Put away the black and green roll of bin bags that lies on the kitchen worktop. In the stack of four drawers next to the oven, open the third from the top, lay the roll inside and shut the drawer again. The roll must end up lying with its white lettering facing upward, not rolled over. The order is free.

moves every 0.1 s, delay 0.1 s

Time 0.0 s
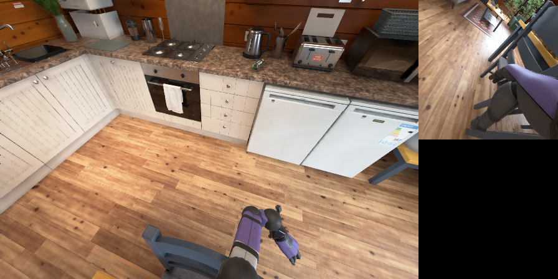C548 R585711278500600500580501440093t515490622i521603619m504605623r487605619l472601598e517620247 E520548

hold
B502500500
B507500500
B513500500
B520500500
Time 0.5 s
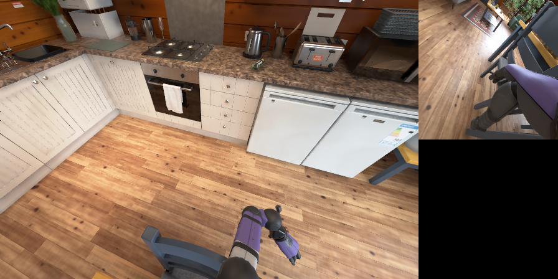C548 R585711278500600500580500440093t515490622i521603619m504605623r487605619l472601598e517620247 E520548

B527500500
B534500500
B540500500
B545500499
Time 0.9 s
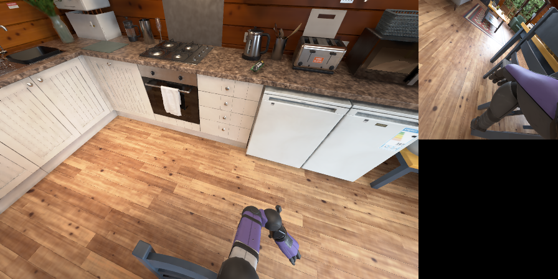C548 R585711278500600500580500440093t515490622i521603619m504605623r487605619l472601598e516620245 E520548

B551500499
B556500500
B560500500
B563500500
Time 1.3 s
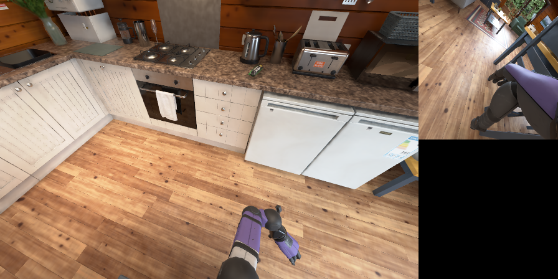C548 R585711278500600501580501440093t515490622i521603619m504605623r487605619l472601598e516620244 E520548

B566500499
B569500499
B572500499
B573500500
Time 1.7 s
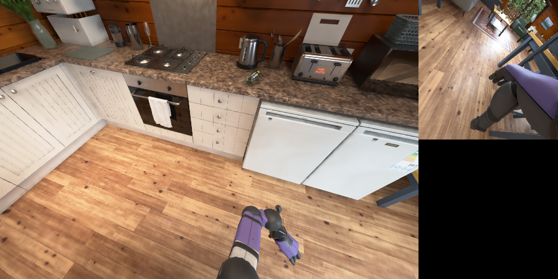C548 R585711278500600500580500440093t515490622i521603619m504605623r487605619l472601598e516620243 E520548

B574501500
B574501500
B573500499
B572500499
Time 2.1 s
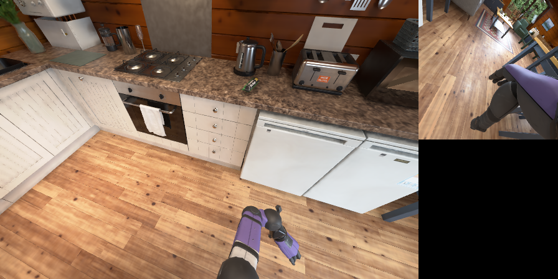C548 R585711278500600501580501440093t515490622i521603619m504605623r487605619l472601598e516620243 E520548

B571500500
B568500500
B565501500
B562501499
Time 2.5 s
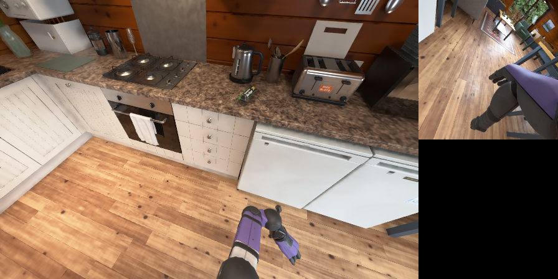C548 R585711278500600500580500440093t515490622i521603619m504605623r487605619l472601598e517620247 E520548

B558500499
B553500500
B548500500
B542500500
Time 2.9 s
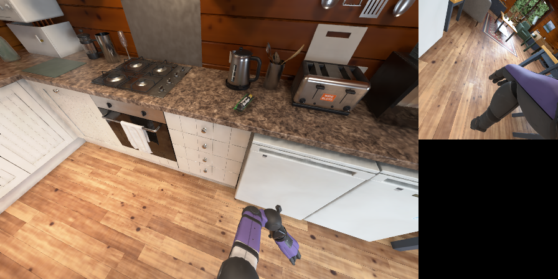C548 R585711278500600500580500440093t515490622i521603619m504605623r487605619l472601598e516620245 E520548

B536500500
B530500500
B524501499
B518501499
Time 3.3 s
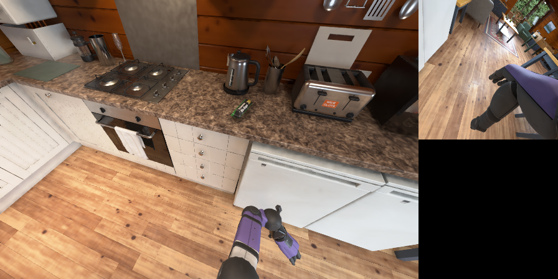C548 R585711278500600500580500440093t515490622i521603619m504605623r487605619l472601598e517620246 E520548

B511500500
hold
hold
R499501500t500501500i500499500m500499500r500499500
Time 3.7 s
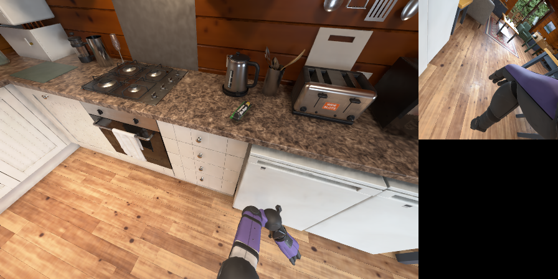C548 R585711278500600500580500440093t515490622i521603619m504605623r487605619l472601598e517620247 E520548

R499502505504501498500t500509500i500492502m500491500r500491500l500494503
R499503511508502496500t500512500i500490503m500488500r500488500l500492504
R495506514511504495500t500511500m500488500r500489500l500492504
R494506519515505493500t500511500i500492502m500488500r500490500l501494503
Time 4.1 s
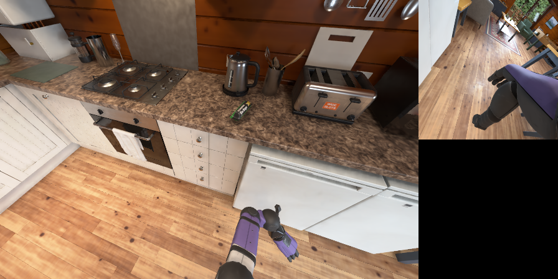C548 R584712281503600508578502438081t515499622i521596621m504596623r488596620l472595602e515623245 E520548

R492505521517505493500t500511500i500490501m500488500r500489500l501494503
R488504518518505494500t500510500i500489501m500495500r500491500l501491503
R486500518519505494500i500494500m500495500r500497500l500496501
R483498518519505495500t500498500i500498500m500498500r500498500l500496501
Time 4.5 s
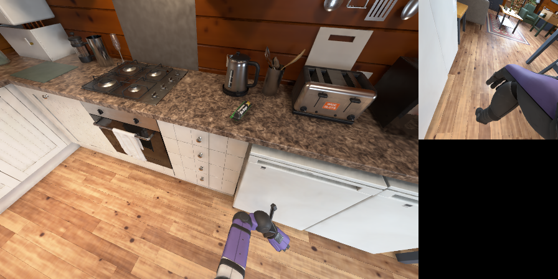C548 R581713290514594531574511434058t515511622i521584623m504585623r488584620l473587605e509632238 E520548

R478497516519504497500t501511499i500492500m500493499
R473496515519503498500t500499500i500499500m500499500l500501500
R465495512519503499500t500502500i500497500m500499500l500499501
R457495510519502501500t499496500i500503500m500502500
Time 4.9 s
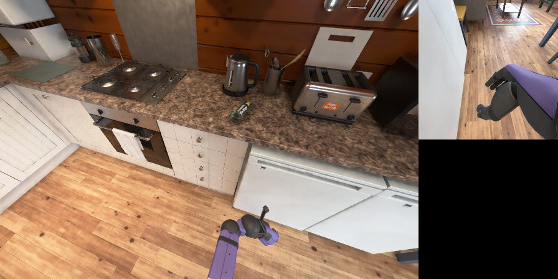C548 R571711298521581555571526434049t515516622i521580623m504580623r488583620l472586605e500642226 E520548

R450498509515499504500
R447502506510497506500t500499500m500501500
R446506506504495508500
R446510504500494509500
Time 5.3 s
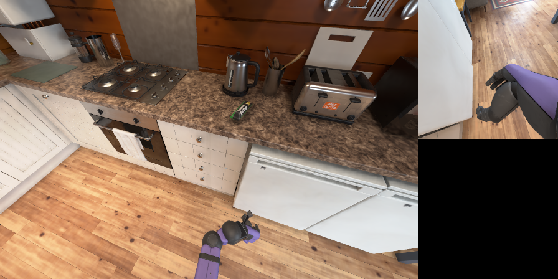C548 R549711302515570569569542442054t515513622i521582623m504582623r488583620l472584606e490649213 E520548

R447511504498494509500
R446510503497494510500
R446507502497494511500
R446504502498494511500
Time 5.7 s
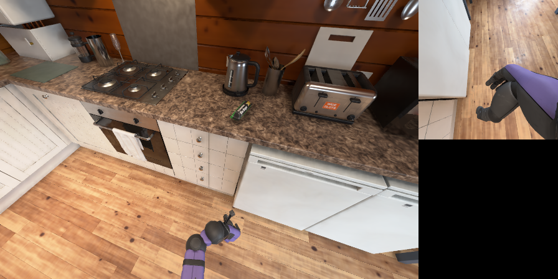C548 R525715303500573568567550446054t515513622i521582623m504582623r488583620l472584606e486650209 E520548

R445499502499495511500
R445496501500497511500
R445492501502497511500
R446489500504498510500
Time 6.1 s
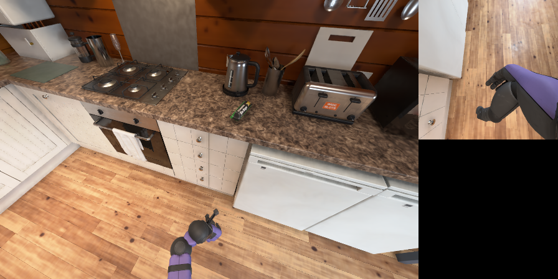C548 R501714303484572567562560449054t515513622i521582623m504582623r488583620l472584606e482651206 E520548

R447485499507498508500
R447483499510498507500
R448479499513499506500
R451476499516499506500
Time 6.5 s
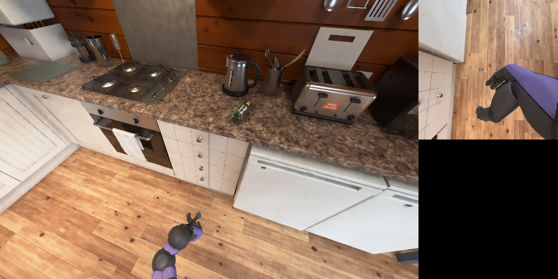C548 R478708303475562574555572458054t515513622i521582623m504582623r488583620l472584606e480652198 E520548

R457475500517499506500
R465477499516499506500
R473481500514499505500
R480485500511499504500
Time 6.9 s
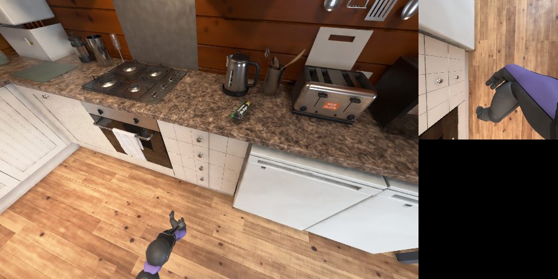C548 R460697303471541586549584477054t515513622i521582623m504582623r488583620l472584606e481653189 E520548

R490491499
R497497500502500501500
hold
hold
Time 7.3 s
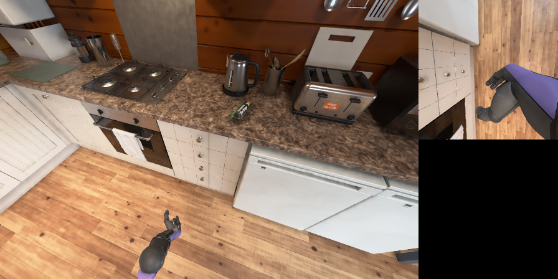C548 R456694303470534589547587483054t515513622i521582623m504582623r488583620l472584606e483654186 E520548

hold
hold
hold
hold
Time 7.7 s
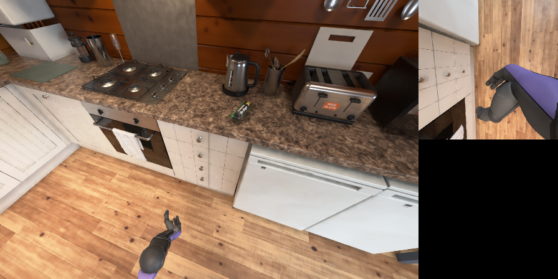C548 R456694303470534589547587483054t515513622i521582623m504582623r488583620l472584606e483654186 E520548

R501500501
hold
R500500500
hold
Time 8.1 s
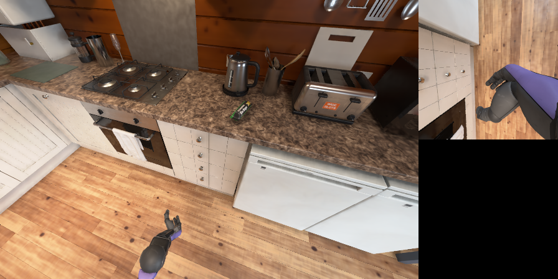C548 R457694304470534589547587483054t515513622i521582623m504582623r488583620l472584606e483654186 E520548

B504500500
B514500500
B527500500
B540500500
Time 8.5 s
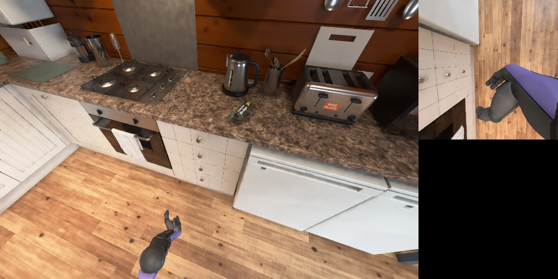C548 R456694303470534589547587483054t515513622i521582623m504582623r488583620l472584606e482654185 E520548

B551500500
B558500500
B562501500
B562501500
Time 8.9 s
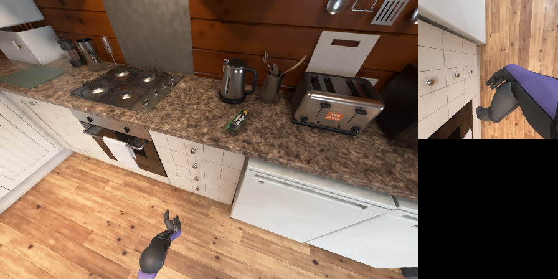C548 R456694303470534589547587483054t515513622i521582623m504582623r488583620l472584606e482654183 E520548

B558500500
B550500500
B540500500
B528500500
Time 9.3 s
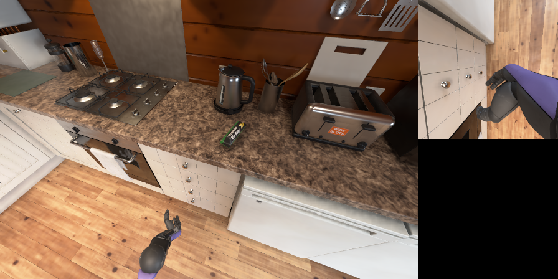C548 R457694304470534589547587483054t515513622i521582623m504582623r488583620l472584606e482654184 E520548

B514501500
hold
hold
hold
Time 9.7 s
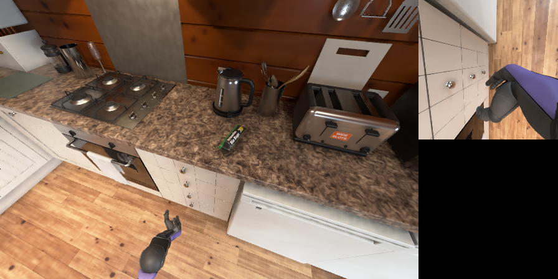C548 R456694303470534589547587483054t515513622i521582623m504582623r488583620l472584606e483654186 E520548

hold
hold
hold
hold
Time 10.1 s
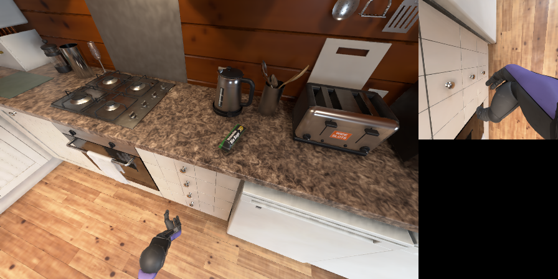C548 R456694303470534589547587483054t515513622i521582623m504582623r488583620l472584606e483654186 E520548

E512507
E535521
E558535
E565540
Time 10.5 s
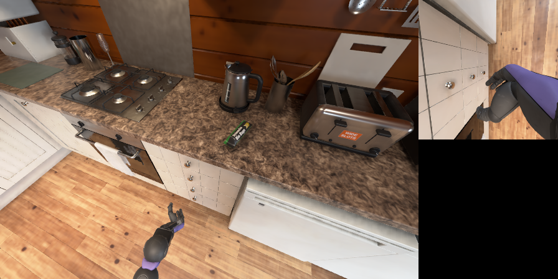C551 R462693307476534591546587480054t515513622i521582623m504582623r488583620l472584606e479653188 E524551

E550531
hold
hold
hold
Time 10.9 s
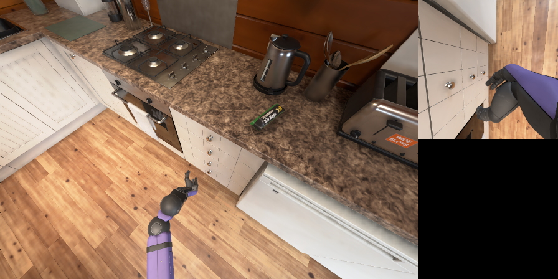C558 R478691315495534594541587471054t515513622i521582623m504582623r488583620l472584606e471651195 E536558

hold
hold
hold
hold
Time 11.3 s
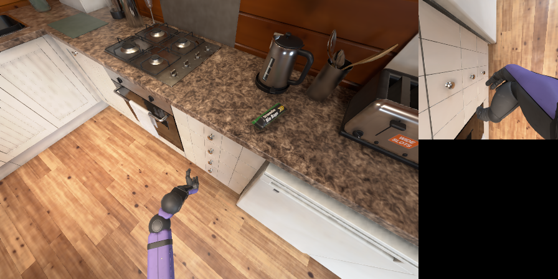C558 R479691315496534594540587471054t515513622i521582623m504582623r488583620l472584606e471650195 E536558

R500502500
R500507500e500507500
R500514500e500515500
R500520500e500521500
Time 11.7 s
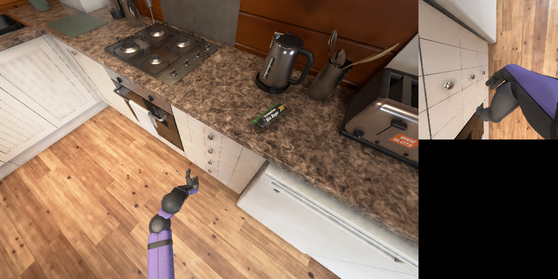C558 R479691315496534594540587471054t515513622i521582623m504582623r488583620l472584606e471649195 E536558

R500523500e500522500
R500528500e500522499
R500526500e500521499
R500522499e500521499
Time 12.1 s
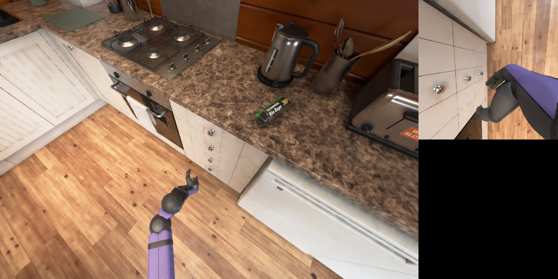C558 R479693315496534594540587471054t515513622i521582623m504582623r488583620l472584606e471649195 E536558

R500520500e500521500
R500521500e500521500
R500520500e500521500
R500520500e500521500
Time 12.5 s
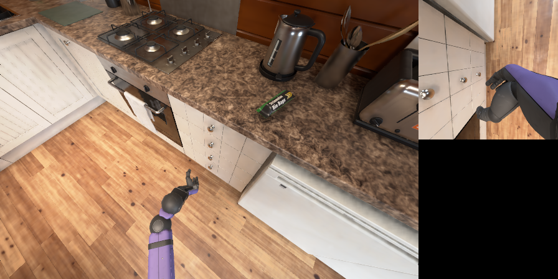C558 R479692315496534594540587471054t515513622i521582623m504582623r488583620l472584606e471649195 E536558

R500520500e500521500
R500520500e500521500
R500521500e500521500
R500521500e500521500
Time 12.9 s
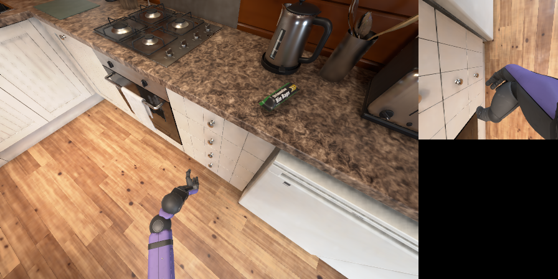C558 R479692315496534594540587471054t515513622i521582623m504582623r488583620l472584606e471649195 E536558

R500520500e500521500
R500520500e500521500
R500519500e500521500
R500516500e500521501
